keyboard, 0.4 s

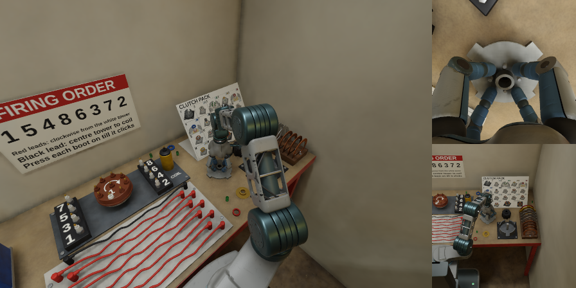R 17 678 647, 0 100 0, -78 0 -63, 43, tips 0 -31 157, 31 0 157, 0 31 157, -31 0 157. Base. Camera 1566, 0 64 77, 100 0 0

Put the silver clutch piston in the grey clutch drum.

> x10 thumb 0 7 0 index -4 0 0 middle 0 -4 0 ring 4 0 0
